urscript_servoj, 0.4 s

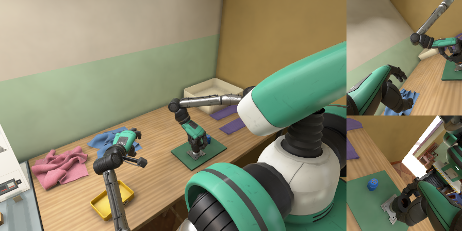R joints 94 10 -99 59 106 -114 -155, 486 -77 873, 0 -1 -100, -89 -45 1, 40, tips 16 19 125, 25 73 125, 6 73 125, -10 43 56, -22 42 51. L joints 15 31 7 117 72 -59 -31, 534 201 969, 43 -38 -82, -61 55 -58, 53, tips 15 -13 124, 23 -81 125, 6 -81 126, -10 -40 66, -22 -39 59. Torso joints 233. Base. Camera -84 403 1530, 71 -44 -55, -54 -84 -2
servoj([1.6358, 0.1709, -1.7210, 1.0357, 1.8462, -1.9963, -2.7094]) # right
rq_move(150) # right
set_thumb([0.016, 0.019, 0.125]) # right
set_index([0.025, 0.073, 0.125]) # right
set_middle([0.006, 0.073, 0.125]) # right
set_ring([-0.010, 0.043, 0.056]) # right
set_little([-0.022, 0.042, 0.051]) # right
servoj([0.2651, 0.5484, 0.1162, 2.0381, 1.2580, -1.0332, -0.5411]) # left
rq_move(114) # left
set_thumb([0.015, -0.013, 0.124]) # left
set_index([0.023, -0.081, 0.125]) # left
set_middle([0.006, -0.081, 0.126]) # left
set_ring([-0.010, -0.040, 0.066]) # left
set_little([-0.022, -0.039, 0.059]) # left
set_torso([0.233])
set_base([0.000, 0.000, 0.0000])

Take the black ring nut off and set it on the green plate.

servoj([1.6682, 0.1201, -1.7259, 0.8691, 2.0018, -1.9706, -2.5115]) # right
rq_move(190) # right
set_thumb([0.018, 0.044, 0.119]) # right
set_index([0.023, 0.060, 0.122]) # right
set_middle([0.006, 0.062, 0.122]) # right
set_ring([-0.011, 0.043, 0.056]) # right
set_little([-0.021, 0.041, 0.051]) # right
set_middle([0.006, -0.081, 0.125]) # left
set_ring([-0.010, -0.040, 0.065]) # left
set_little([-0.021, -0.039, 0.059]) # left
